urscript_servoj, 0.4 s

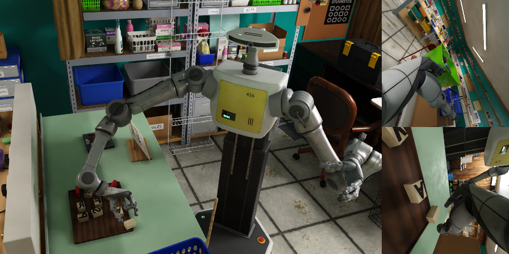R joints 53 53 -83 53 -28 79 -2, 619 -267 62, 33 63 -71, -87 49 3, 33, tips 13 17 134, 16 84 136, 7 47 80, -11 44 71. L joints -4 36 50 128 -109 60 -88, 484 438 468, 74 -67 12, -67 -70 24, 104, tips 9 10 133, 25 -112 135, 6 -113 135, -11 -113 131. Torso joints 790. Base. Camera 1507 389 1199, -77 -35 -53, -44 90 6
servoj([0.9169, 0.9329, -1.4573, 0.9263, -0.4965, 1.3729, -0.0319]) # right
rq_move(175) # right
set_thumb([0.013, 0.017, 0.134]) # right
set_index([0.016, 0.084, 0.136]) # right
set_middle([0.007, 0.047, 0.080]) # right
set_ring([-0.011, 0.044, 0.071]) # right
servoj([-0.0615, 0.6304, 0.8692, 2.2281, -1.8986, 1.0493, -1.5333]) # left
rq_move(0) # left
set_thumb([0.009, 0.010, 0.133]) # left
set_index([0.025, -0.112, 0.135]) # left
set_middle([0.006, -0.113, 0.135]) # left
set_ring([-0.011, -0.113, 0.131]) # left
set_torso([0.790])
set_base([0.000, 0.000, 0.0000])

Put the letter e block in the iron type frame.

servoj([0.9037, 0.8941, -1.4625, 0.8673, -0.4918, 1.3930, -0.0663]) # right
rq_move(176) # right
set_base([0.000, 0.000, 0.0001])
